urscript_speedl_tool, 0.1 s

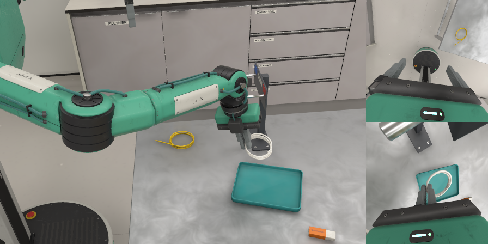R 135 712 858, 25 97 2, 93 -23 -29, 4. L -188 472 1219, 0 100 0, 16 0 -99, 110. Camera 1698, -3 59 81, 100 5 0

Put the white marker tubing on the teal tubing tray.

speedl(in_tool([-0.104, 0.061, 0.074, 0.45, -0.49, -0.23]), a=5) # right
rq_move(241) # right
speedl(in_tool([0.000, 0.000, 0.000, 0.00, 0.00, 0.00]), a=5) # left
rq_move(0) # left
